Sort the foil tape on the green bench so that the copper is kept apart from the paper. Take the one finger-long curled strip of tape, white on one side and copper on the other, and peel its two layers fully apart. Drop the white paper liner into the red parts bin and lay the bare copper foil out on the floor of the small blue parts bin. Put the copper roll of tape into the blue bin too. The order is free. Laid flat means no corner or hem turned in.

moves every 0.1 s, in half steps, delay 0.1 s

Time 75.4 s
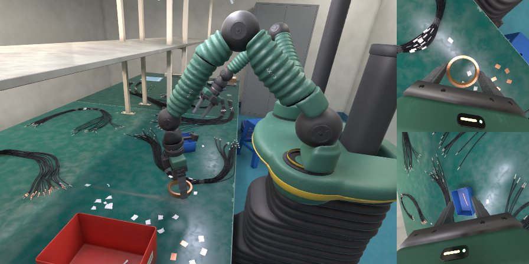C523 R504602555449586496581550529050e594490538 L489623417514599504534499406087e524491405

hold
hold
hold
B500498500
B500490500
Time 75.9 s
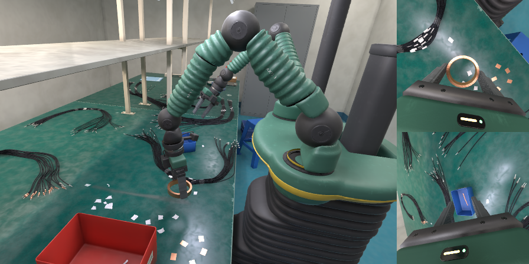C523 R505602555449586496581550529050e594490539 L489623417514599505534500406087e525491405

B499479500
B499468500
B499459500
B499450500
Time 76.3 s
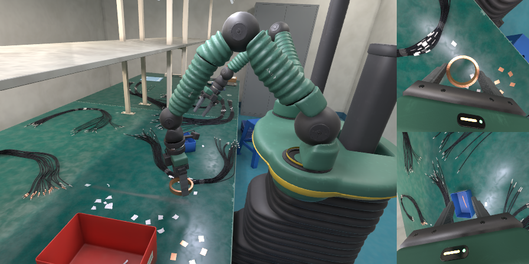C523 R507601564449586497581550530050e597490551 L491623426514599505534500406087e528491418

B498444500
B498439500
B498436500
B498435500
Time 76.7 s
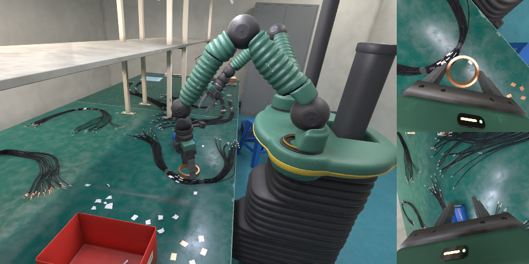C523 R513602587449586496581550529050e602490570 L497623449514599505534500406087e533491437

B498436500
B498438500
B498442500
B498449500
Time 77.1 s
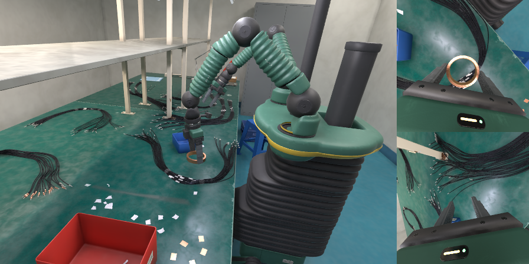C523 R521602618449586496581550529050e611490603 L505623480514599504534499406087e542491470

L500498494 B499456500
B499465500
B499475500
B499486499
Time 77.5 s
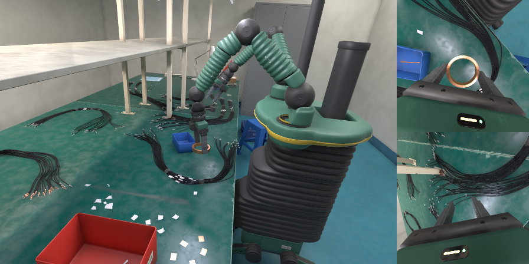C523 R526603636449586496581550529050e615489618 L510623497514599504534499406087e546492485

hold
hold
hold
hold
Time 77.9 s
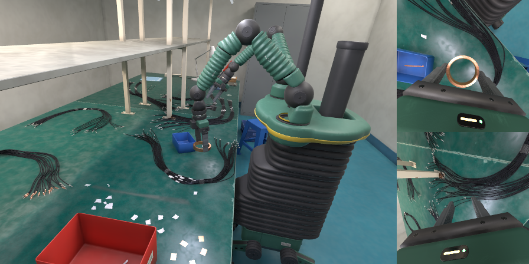C523 R527602637449586496581550529050e615489619 L511623499514599504534500406087e546492486

hold
hold
hold
hold
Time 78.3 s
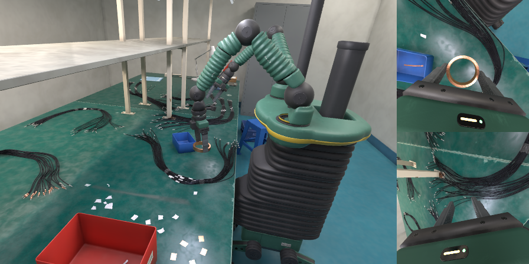C523 R527602637449586496581550529050e616490620 L511623499514599504534500406087e546491487

hold
L481498530
L461498562
L454498579
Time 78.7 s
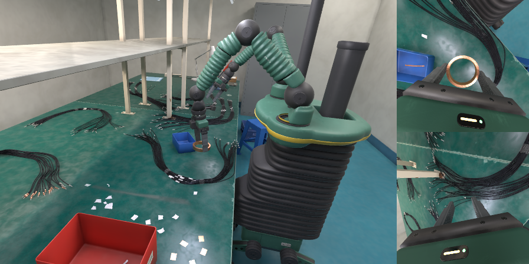C523 R527602637449586496581550529050e616490620 L509623501514599505534500406087e546492488

L454500579
L455498576
L453498575
L453498575
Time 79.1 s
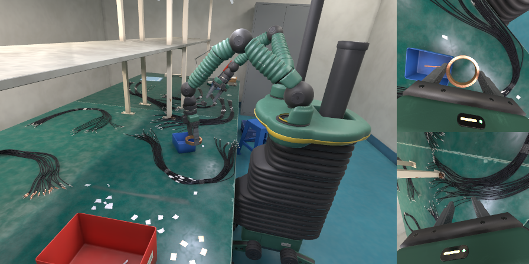C523 R526602637449586496581550529050e616490620 L499623518514599504534499406087e542501497

L455500576
L458510571503498503500
L464520560
L481514533
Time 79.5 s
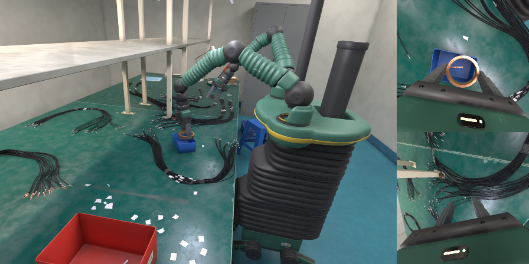C523 R526602637449586496581550529050e616490620 L488625536514599504535499406087e538516505

L494502508501500502500
L500496497
hold
L503498497
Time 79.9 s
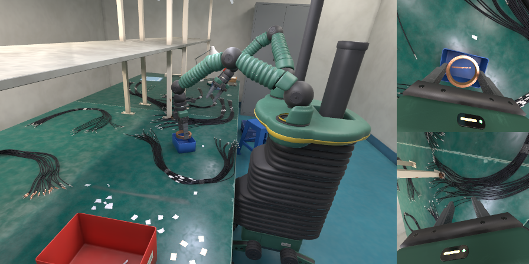C523 R527602637449586496581550529050e616490620 L486627539513599505535500406087e538517506

L503510497
L503524497
L503536497
L502542496
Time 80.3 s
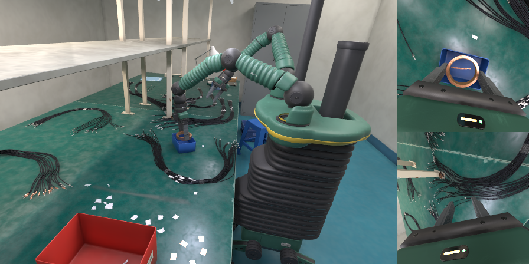C523 R527602637449586496581550529050e616490620 L487631539513599505535500406087e537521507

L500544497
L502542499
L503534497
L502522499
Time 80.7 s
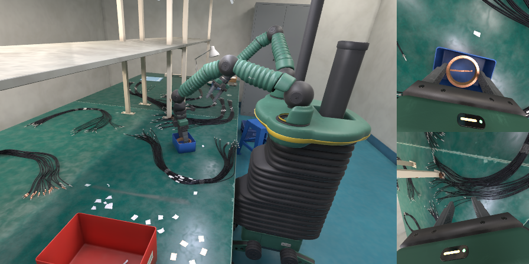C523 R526602637449586496581550529050e616490620 L487640539513599505535500406087e535527507

L502508499
hold
hold
hold
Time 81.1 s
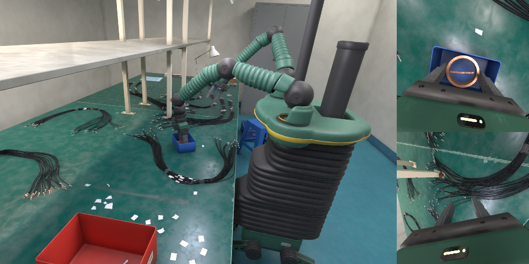C523 R527602637449586496581550529050e616490620 L487643539513599505535500406087e535528507

hold
L502498499500502500510
L502498499500502500507
hold
hold
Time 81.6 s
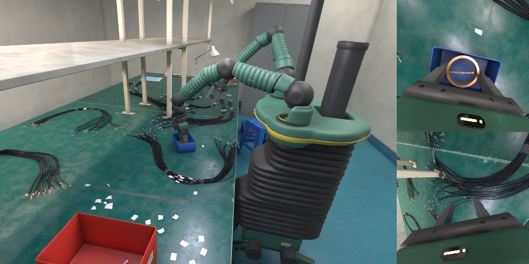C523 R526602637449586496581550529050e616490620 L487643539513599505534500406087e535529507

hold
hold
L502476496
L500440497
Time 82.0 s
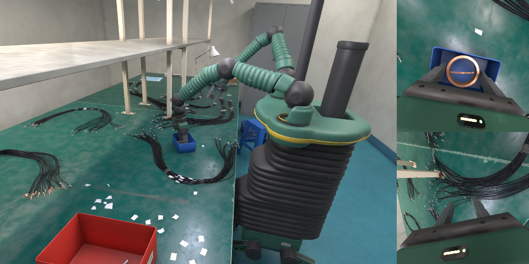C523 R527602637449586496581550529050e616490620 L487643539513599505534500406094e535527507

L505412496
L510404496
L519406494
L530410492
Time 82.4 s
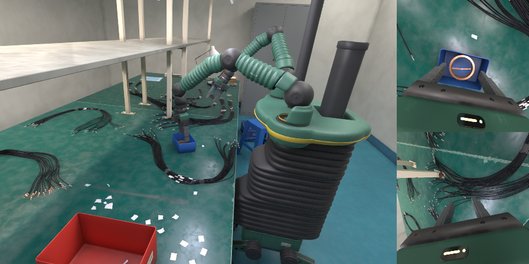C523 R527602637449586496581550529050e616490620 L488625539513599505534500406094e539513505

L538414489
L542416488
L535434491
L519466494
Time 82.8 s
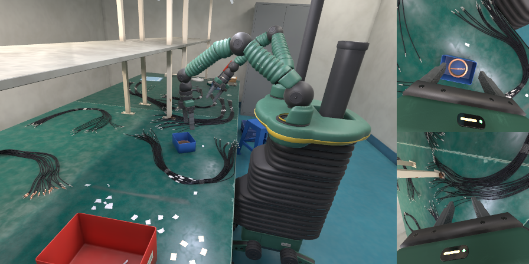C523 R527602637449586496581550529050e616490620 L495607537512599505534501406094e547498502

hold
hold
hold
hold
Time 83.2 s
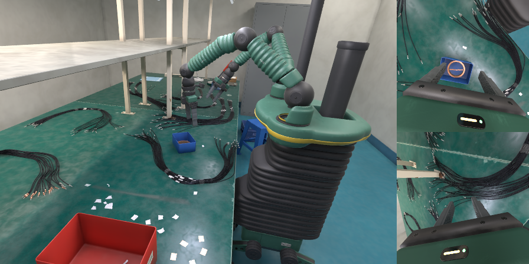C523 R526602637449586496581550529050e616490620 L497606537513599505534500406094e548498502

hold
hold
hold
hold
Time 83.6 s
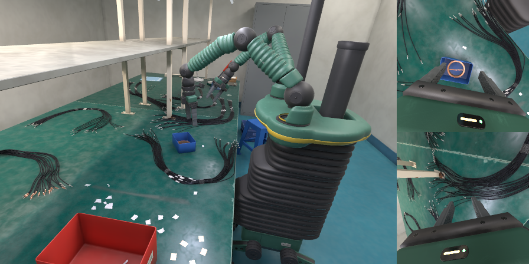C523 R527602637449586496581550529050e616490620 L497605537513599505534500406094e548498502

hold
hold
hold
hold
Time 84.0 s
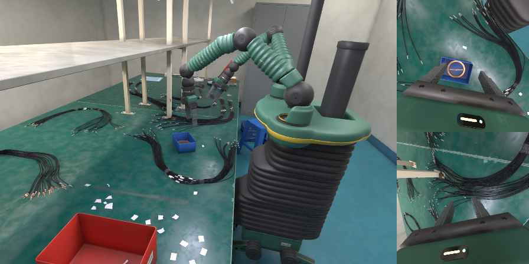C523 R527602637449586496581550529050e616490620 L497605537513599505534500406094e548498502

hold
hold
hold
hold
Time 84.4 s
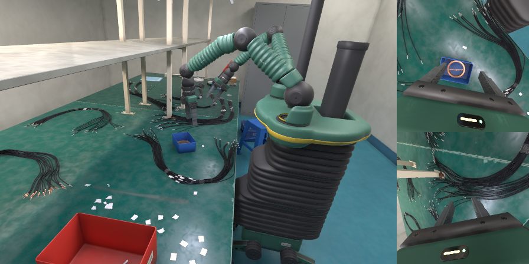C523 R527602637449586496581550529050e616490620 L497606537513599505534500406094e548498502

done
